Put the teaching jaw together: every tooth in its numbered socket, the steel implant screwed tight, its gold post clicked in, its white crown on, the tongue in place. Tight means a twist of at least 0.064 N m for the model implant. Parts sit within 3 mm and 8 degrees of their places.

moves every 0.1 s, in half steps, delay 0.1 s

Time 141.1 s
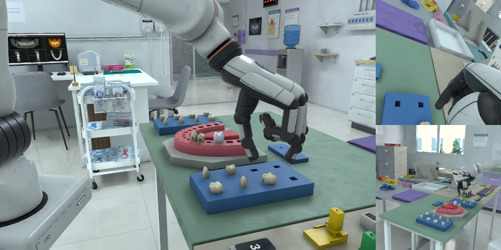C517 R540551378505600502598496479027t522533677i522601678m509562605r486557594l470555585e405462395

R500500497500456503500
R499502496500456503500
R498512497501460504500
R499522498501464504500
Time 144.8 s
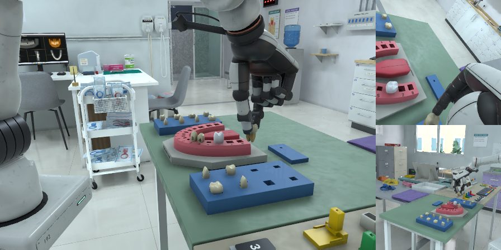C517 R534541399501600499556500583007t521545676i523584678m509563590r486560580l469559572e418465392

R469504597504414505500
R475502578504432505500
R482502552504454505500
R490500526504476505500
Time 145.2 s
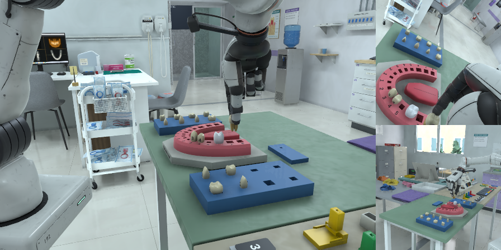C517 R527542419501600499499501600008t521545676i523584678m509564589r486561580l469559572e429470395

hold
hold
hold
R499526498501502502500
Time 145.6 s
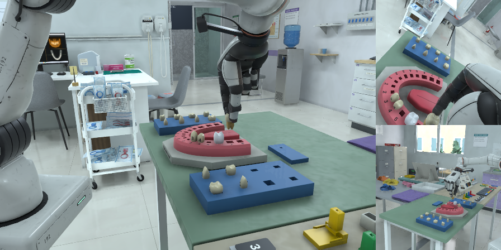C517 R526542422500600500488500599008t521545676i523584678m509564589r486561580l469559572e433471395

R500552500498506501500
R499554498
R497536500
R496530498
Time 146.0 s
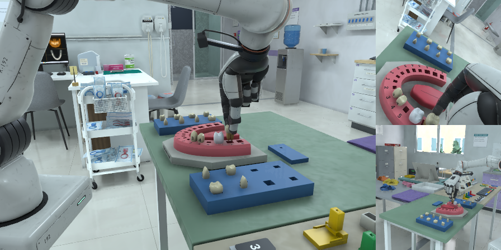C517 R527550422498600500491500600008t521545676i523584678m509564589r486561580l469559572e434472395

R497528500
R499518498
Rt503517495
hold
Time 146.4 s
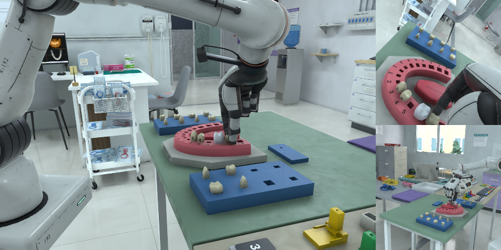C517 R527556422499600500491500600008t521545676i523584678m509564589r486561580l469559572e434472395

hold
Rt501509498i501492498
Rt499500500i500499500
Rt500499500i500501500
Rt500498500i500501500
Rt500498500i500502500
Rt500497500i500502500
Rt500492500i499510499m500497504r500497504l500500503
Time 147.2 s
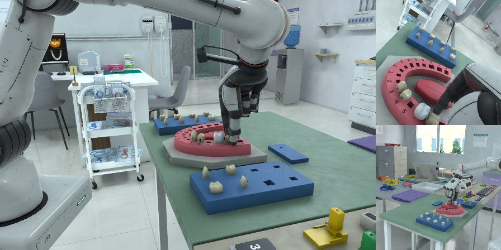C517 R527556422499600500491500600012t521543676i523587678m509564589r486561580l469559572e434472395

Rt500494500m500497507r500496505l500498505
Ri499507500m499499511r500498508l501497508
Rm499500509r500499505l501498507
R497482500m500500503r500500503l500500504
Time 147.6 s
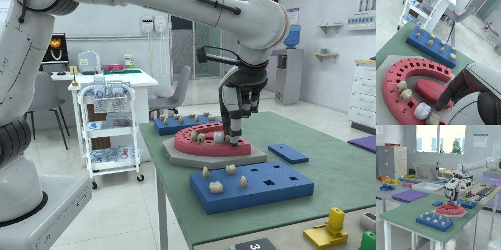C517 R527556422499600500491500600021t521536676i522597678m509561597r486557586l469557578e434472395

R497454500m500500503r500500503l500500503
R496442482500518500500m500500503r500500503
R494454457500548500500r500500503l501500502
R490474435502570499500m500501503r500500503l501499501
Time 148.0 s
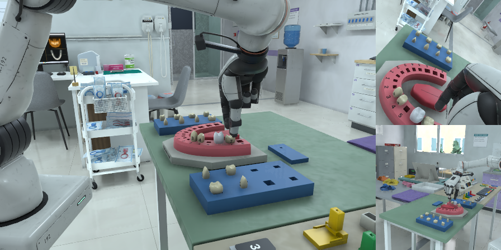C517 R526549421499600500496500600022t521536676i522598678m509561602r486557591l469556583e431471395

R488490426500580497500
R488500423499586498500
R488502423499588498500
R488504423498586497500
